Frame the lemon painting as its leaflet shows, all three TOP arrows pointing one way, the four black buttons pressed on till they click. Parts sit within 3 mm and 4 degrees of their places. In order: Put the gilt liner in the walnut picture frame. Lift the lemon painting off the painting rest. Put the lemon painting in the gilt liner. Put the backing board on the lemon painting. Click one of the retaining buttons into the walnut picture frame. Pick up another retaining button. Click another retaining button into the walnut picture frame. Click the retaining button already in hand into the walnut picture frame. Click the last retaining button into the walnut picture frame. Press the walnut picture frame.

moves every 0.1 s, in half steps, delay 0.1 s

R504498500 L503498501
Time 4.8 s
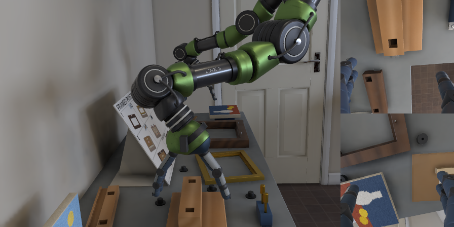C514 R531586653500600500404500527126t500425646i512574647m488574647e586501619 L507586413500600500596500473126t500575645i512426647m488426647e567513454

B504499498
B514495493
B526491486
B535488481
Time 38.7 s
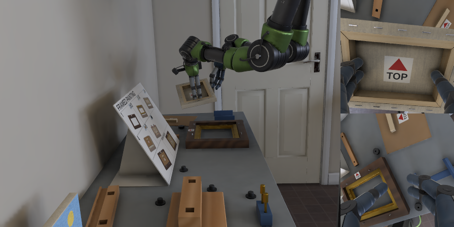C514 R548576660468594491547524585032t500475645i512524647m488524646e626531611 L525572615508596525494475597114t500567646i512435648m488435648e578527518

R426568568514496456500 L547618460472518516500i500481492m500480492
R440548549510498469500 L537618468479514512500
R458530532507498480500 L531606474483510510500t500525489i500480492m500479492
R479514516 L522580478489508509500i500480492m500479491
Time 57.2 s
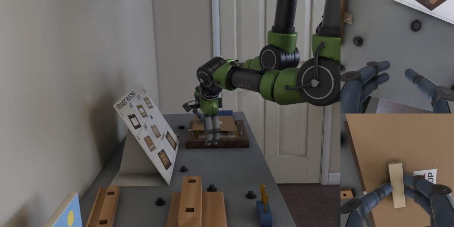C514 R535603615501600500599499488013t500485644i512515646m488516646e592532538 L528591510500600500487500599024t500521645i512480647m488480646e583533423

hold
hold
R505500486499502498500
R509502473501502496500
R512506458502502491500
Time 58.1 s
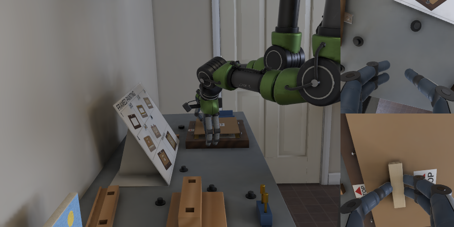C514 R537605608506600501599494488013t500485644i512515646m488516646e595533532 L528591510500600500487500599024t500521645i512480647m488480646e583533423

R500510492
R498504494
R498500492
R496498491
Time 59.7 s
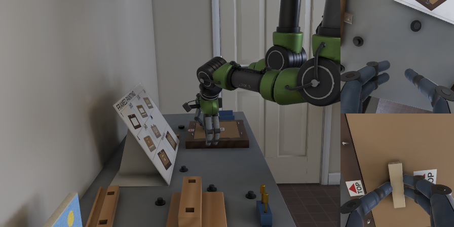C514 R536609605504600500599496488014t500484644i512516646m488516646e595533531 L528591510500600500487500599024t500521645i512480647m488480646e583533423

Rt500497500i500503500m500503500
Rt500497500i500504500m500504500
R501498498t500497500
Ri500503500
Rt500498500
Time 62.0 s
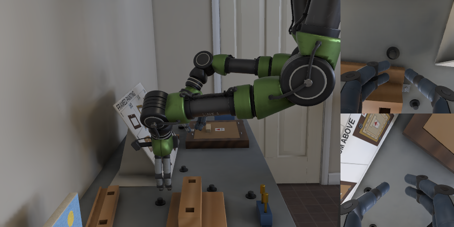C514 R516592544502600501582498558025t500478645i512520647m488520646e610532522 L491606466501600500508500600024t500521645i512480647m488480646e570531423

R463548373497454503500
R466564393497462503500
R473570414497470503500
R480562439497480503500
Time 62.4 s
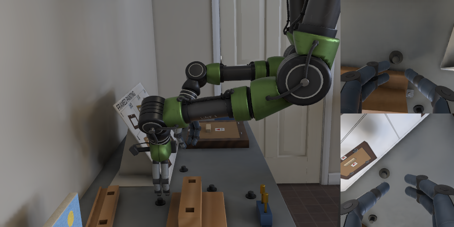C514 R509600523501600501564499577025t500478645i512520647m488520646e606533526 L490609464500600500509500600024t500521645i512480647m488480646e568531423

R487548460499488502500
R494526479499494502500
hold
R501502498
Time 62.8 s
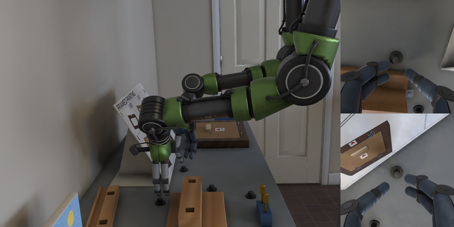C514 R507608516500600500558500581025t500478645i512520647m488520646e602533527 L490609464500600500509500600024t500521645i512480647m488480646e569531423

R502500499
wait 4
R501500502 L501498502
hold
hold
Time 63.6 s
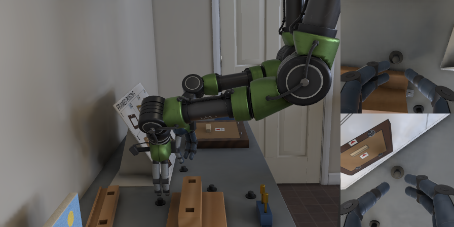C514 R507608516500600500558501582025t500478645i512520647m488520646e602533527 L490609464500600500509500600024t500521645i512480647m488480646e568531423

L502500499
hold
hold
R498508501 L495508497
R494518502 L489516497502500501500
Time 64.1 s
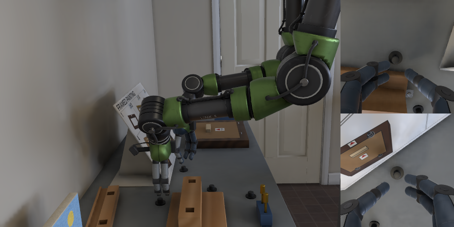C514 R507608516500600500558501582025t500478645i512520647m488520646e602533527 L490609465500600500509500600024t500521645i512480647m488480646e568531423

R492528502500498500500 L482524496
R490532503 L484528496
R494532502 L489528497
R499528502t500504500i500496500m500497501 L495526497t500496500i500505500m500504500
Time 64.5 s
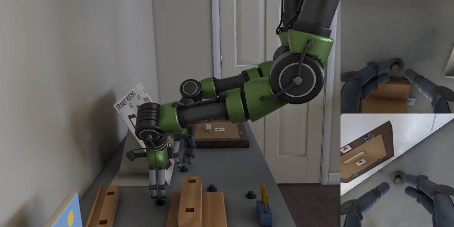C514 R505613517500600500557500582025t500478645i512520647m488520646e599533527 L487613464500600501509499600024t500521645i512480647m488480646e565530424

R501518502t500510500i500495500m500491501 L500518500t500495500i500506500m500510500
R502512499t500505500i500495500m500494500 L504512499t500495500m500504500
Rt500505500i500495500m500494500 L502506499t500495500i500506500m500505500
Rt500501500i500495500m500498499 L502502499t500495500i500505500m500504500
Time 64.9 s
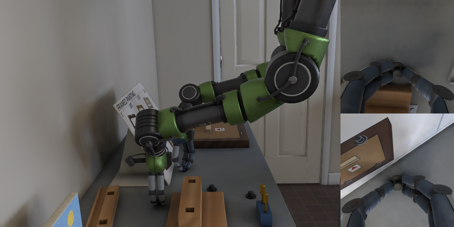C514 R505616517500600500557500582013t500485646i512516647m488515647e597533528 L486616464500600501509499600014t500517646i512485647m488486646e563530424

Rt500503499i500498499m500497499 Lt500498499i500502499m500502499
R502502499t500507497i500496498m500494498 Lt500494497i500504498m500505498
Rt500511495i500493496m500490496 Lt500490495i500508496m500509496
Rt500512495i500492496 Lt500489495
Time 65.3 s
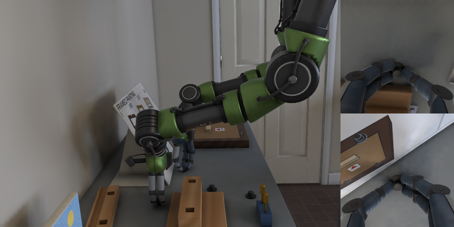C514 R505616517500600500557500582011t500486645i512514647m488514647e597533528 L486616464500600501509499600011t500515645i512487647m488486646e563530424

Rm500489496 Lm500510497
hold
hold
R503480503 L502480499
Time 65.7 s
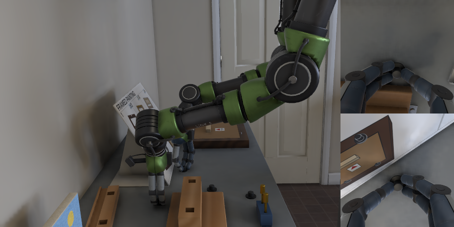C514 R505616517500600500557500582011t500487645i512515646m488514647e597533528 L486616464500600501509499600010t500514644i512487647m488486647e563530424

R504456509500502500500 L502456499
R506428521502506499500t500509497i500493498m500490497 L502424499
R507412535502508499500t500507498i500494498m500492497 L506406498
R513406559501514498500i500493498m500491497 L505398497
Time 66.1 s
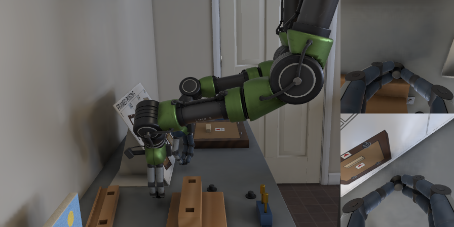C514 R505609519500600500559500581011t500487644i512515647m488515648e599533527 L486608464500600501509499600010t500514644i512487647m488486647e565530424

R517412580501518498500t500508497i500492497m500490496 L505404497498500499500
R519428605501522498500t500509496i500491497m500489496 L503424497
R521448621503526497500t500510496 L504444499
R525468634503528495500 L502470499
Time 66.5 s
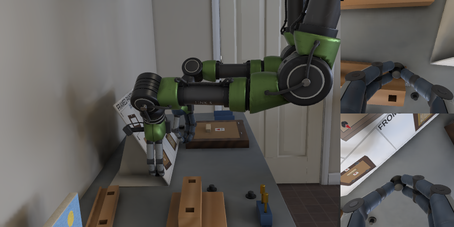C514 R508594533501600500567499574010t500487645i512515647m488515648e603533526 L487593463500600500509500600010t500514644i512487647m488486647e568531423

R527484642503530495500m500489495 L502486499
R528496646503532495500
R528506646505532495500
R526518640505530497500
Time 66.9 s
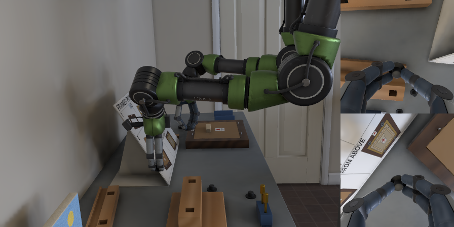C514 R512592557503600501579497561010t500487645i512515647m488515647e601533526 L487590463500600500509500600010t500514644i512487647m488486647e569531423

R525532634505528497500
R522544616505526497500
R517548597505522497500 L502498499
R514544569503514497500
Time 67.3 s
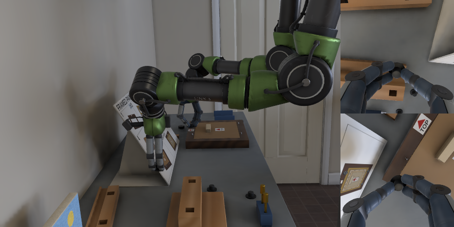C514 R516597579505600502588494547010t500487645i512515647m488515647e595533530 L487590464500600500509500600010t500514644i512487647m488486647e569531423

R510534545504510499500
R506520523
Rt500506498i500494498m500491497
hold
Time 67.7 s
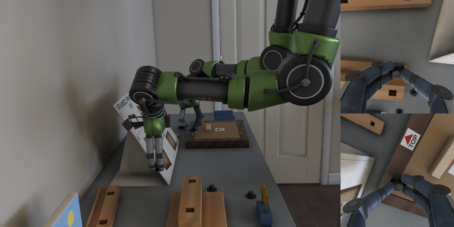C514 R517603587506600503591493542010t500487645i512515647m488515647e591533533 L487590464500600500509500600010t500514644i512487647m488486647e569531423

hold
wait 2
Rt500508497i500492497m500490496
R502502499t500514494i500488495m500486494
R502504499t500515493i500487495m500485494
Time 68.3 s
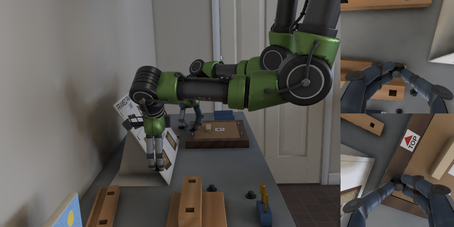C514 R517603587506600503591493542010t500487645i512515647m488515647e591533533 L487590464500600500509500600010t500514644i512487647m488486647e569531423

R500508500498500501500m500484493
R500510500i500486494
R500512500t500515493
R500514500
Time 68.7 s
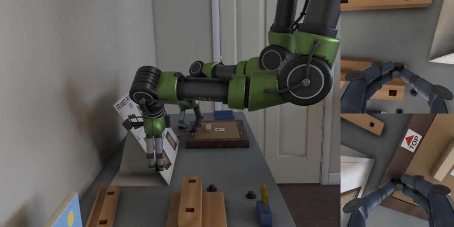C514 R517605588506600502591493542010t500487645i512515647m488515647e591533534 L487590464500600500509500600010t500514644i512487647m488486647e569531423

R501514498t500516492
R501512498
R501512498
R502512499
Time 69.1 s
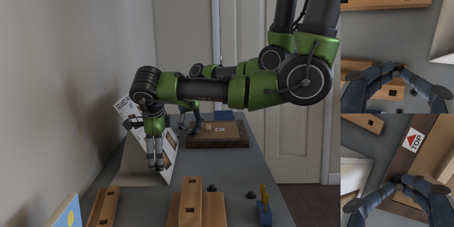C514 R517607588506600502591493542010t500487644i512515647m488515647e590532535 L487590464500600500509500600010t500514644i512487647m488486647e569531423

R502512499
R502512499
R502516499t500520490i500482492m500480491
R504520499t500523488i500480491m500477490
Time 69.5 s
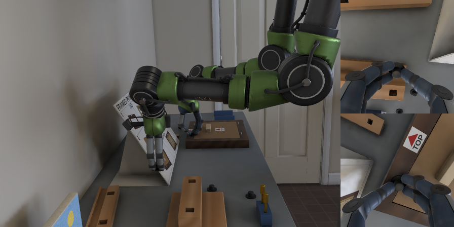C514 R517608588506600502591494542010t500488644i512515647m488515647e590532535 L487590463500600500509500600010t500514644i512487647m488486647e569531423

R500500500t500526485i500476489m500474488
R502500499t500527484i500476488m500473487
hold
hold
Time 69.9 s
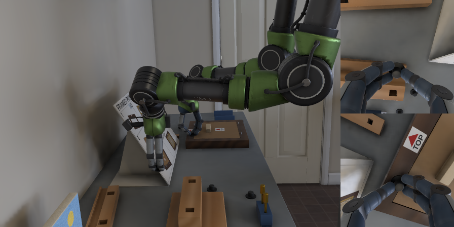C514 R517608588506600502591493542010t500488644i512516647m488515647e589532535 L487590463500600500509500600010t500514644i512487647m488486647e568531423

hold
hold
hold
R504498499
R504496499
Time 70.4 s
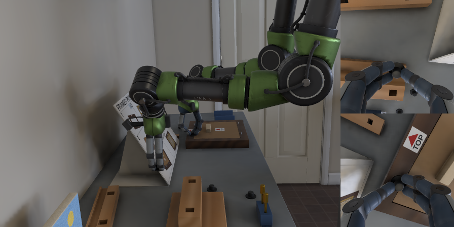C514 R517608588506600502591493542010t500488644i512516647m488515647e590532535 L487590463500600500509500600010t500514644i512487647m488486647e569531423

R504494499t500525486i500478489m500475488
Rt500520490i500481492m500479491
Rt500523488i500479490m500477489
Rt500525486i500477489m500475488
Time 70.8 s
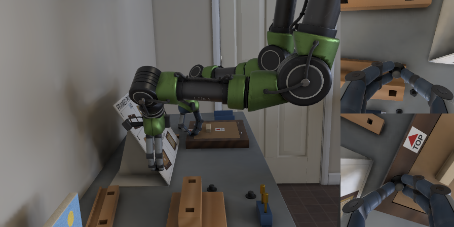C514 R517608588506600502591493542010t500488644i512515647m488515647e590532535 L487590464500600500509500600010t500514644i512487647m488486647e569531423

Rt500526485i500476489m500474488
hold
hold
R501498498
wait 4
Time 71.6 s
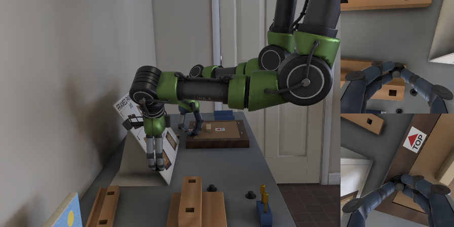C514 R517608588506600502591493542010t500488644i512515647m488515648e590532535 L487590464500600500509500600010t500514644i512487647m488486647e569531423

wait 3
Rt500525486i500477489m500475488
Rt500517492i500484493m500483492
Rt500502499i500497498m500496497
Rt500492501i500505499m500505499
Rt500490501i500506499m500506499
Rt500489502i500506500m500506500
Rt500495501i500503500m500503500
hold
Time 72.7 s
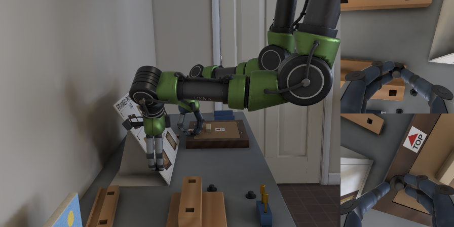C514 R517608587506600502591493542025t500478645i512521646m488520647e590532535 L487590464500600500509500600010t500514644i512487647m488486647e569531423

hold
R502496499t500501500
R502492499500498500500
R501480498
R503464489500494500500
R506446467500488500500
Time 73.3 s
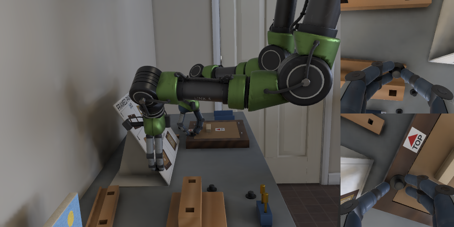C514 R517607587506600502590493542025t500479645i512521646m488521646e590532534 L487590464500600500509500600010t500514644i512487647m488486647e569531423

R508432442500476500500
R512432410498464501500
R513440383498452501500
R515460362498442499500
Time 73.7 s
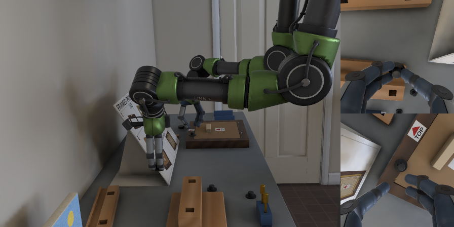C514 R518597579506600503585493553025t500479645i512521646m488521646e594533530 L487590464500600500509500600010t500514644i512487647m488486647e569531423

R516476349496436499500
R518488340496432499500
R517496338494432500500
R519498336494432500500
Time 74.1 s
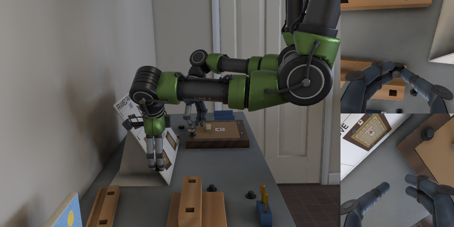C514 R520592555505600504561494579025t500479645i512521646m488521646e603533524 L487590463500600500509500600010t500514644i512487647m488486647e569531423

R519500336494432502500
R519500336494432502500
R517502338494432502500
R517506338494432502500
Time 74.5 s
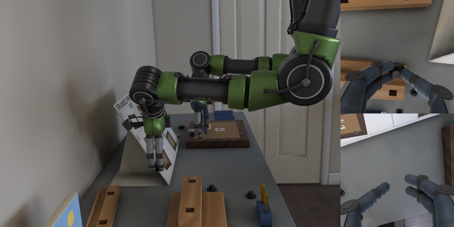C514 R523591527503600504525495597025t500479645i512521646m488521646e610532525 L487590463500600500509500600010t500514644i512487647m488486647e569531423

R516514341494432502500
R516530349494436502500
R515548362494442502500
R515566382494452500500
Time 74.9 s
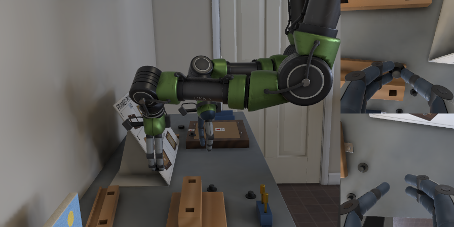C514 R525594500501600503485497599025t500479645i512521646m488521646e608532529 L487590463500600500509500600010t500514644i512487647m488486647e569531423

R510572406494462502500
R507564434494472502500
R505548457496482501500
R503526479
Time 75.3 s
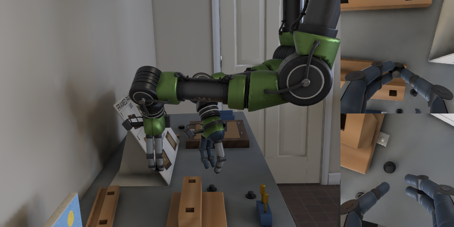C514 R527605483500600502461499592025t500479645i512521646m488521646e600533529 L487590463500600500509500600010t500514644i512487647m488486647e569531423

R504512491
R501502498
hold
hold
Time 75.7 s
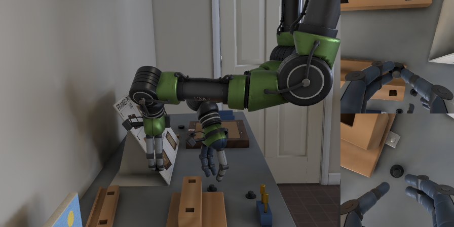C514 R528608480500600501458499591025t500479645i512521646m488521646e598533528 L487590463500600500509500600010t500514644i512487647m488486647e569531423

R495508497
R492518492
R487528491498500501500
R489532490
R492530494
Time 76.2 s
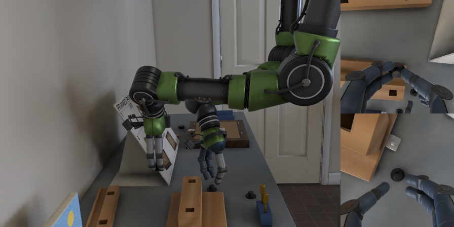C514 R526611479500600500458500591025t500479645i512521646m488521646e596533527 L487590463500600500509500600010t500514644i512487647m488486647e569531423

R497526497t500504500i500497500m500496500
R502520499t500510500i500490500m500490500
R502514499t500503499i500498500m500498500
Rt500502500i500499500m500498500
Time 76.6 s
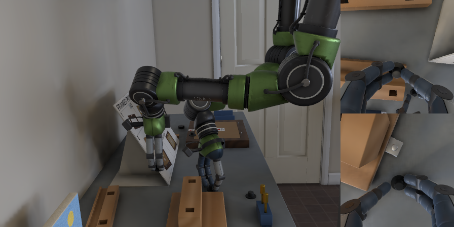C514 R525616478500600500458500591018t500482645i512518646m488518647e594533526 L487590463500600500509500600010t500514644i512487647m488486647e569531423

Rt500503500i500496500m500496500
Ri500496500m500497501
Ri500496500
Rt500501499i500499500m500501500
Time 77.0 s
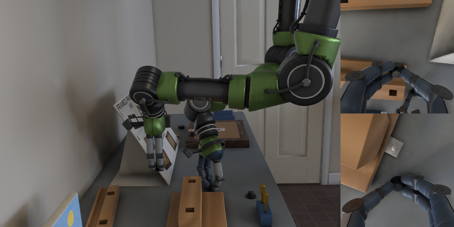C514 R525616478500600500458500591011t500485646i512514646m488514646e593533526 L487590463500600500509500600010t500514644i512487647m488486647e569531423

Rt500506498i500497499m500497499
Rt500510496i500494498m500494498
Rt500512495i500491497m500492498
Ri500491496
R503498503i500490496
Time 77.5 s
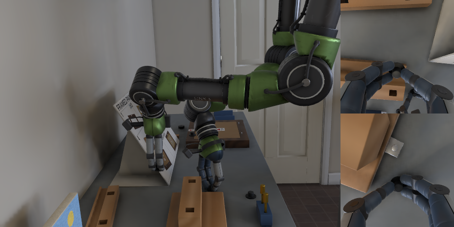C514 R525616478500600500458500591008t500488645i512514647m488512645e593533526 L487590463500600500509500600010t500514644i512487647m488486647e569531423

R502480506500502500500
R501454512500504500500
R494424526500510500500t500506498i500492497m500496499
R489406544500518500500
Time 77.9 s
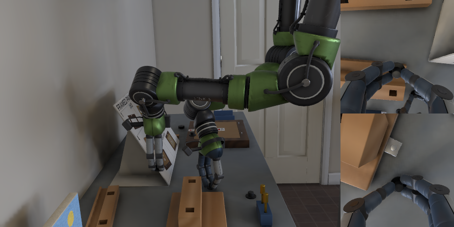C514 R525613479500600500459500591008t500488644i512514647m488513646e594533526 L487590463500600500509500600010t500514644i512487647m488486647e569531423

R481402571499530498500i500491496m500495498
R477412595501540498500t500508497i500490496m500494498
R476432620501548498500t500509496i500489495m500493497
R478454638503556497500i500496499m500491497
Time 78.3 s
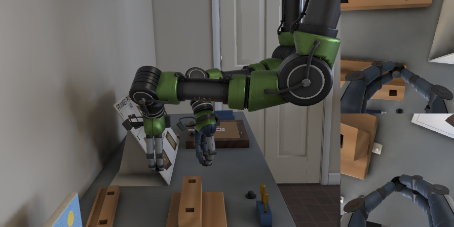C514 R522598489500600499473501596005t500489644i512509645m488513646e600533528 L487590463500600500509500600010t500514644i512487647m488486647e569531423

R486474651503562497500t500509496i500499500
R498490658505566497500m500490496
R516498657505568497500t500508497
R535500656506566498500
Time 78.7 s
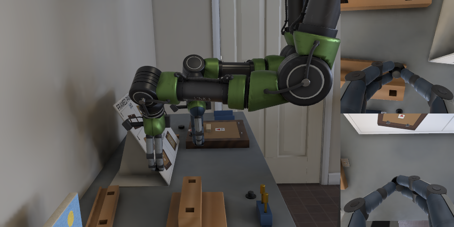C514 R519592514502600499507500600004t500489644i512508645m488513646e605533527 L487590463500600500509500600010t500514644i512487647m488486647e569531423

R556500651506566498500
R569500645506564498500
R586500637506562498500
R596502630506558498500
